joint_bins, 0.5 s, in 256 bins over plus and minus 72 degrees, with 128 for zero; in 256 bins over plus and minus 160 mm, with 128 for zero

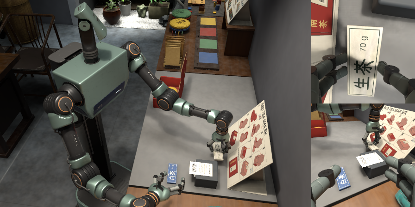R joints 28 16 78 88 -96 8, 564 -133 1028, 4 95 -31, 99 0 12, 69, tips 0 -44 146, 12 42 147, -12 42 146. L joints 43 1 55 1 -98 28, 632 246 864, 1 0 -100, -87 -48 -1, 43, tips 0 29 145, 12 -30 146, -12 -30 146. Torso joints 750. Base. Camera 872 -726 2054, -41 62 -67, 84 54 -1

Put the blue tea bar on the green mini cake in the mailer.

128 128 128 128 128 128 141 128 128 128 128 128 128 128 128 128 130 131 139 129 117 127 57 128 128 128 128 128 128 128 128 128 128 128 128 128
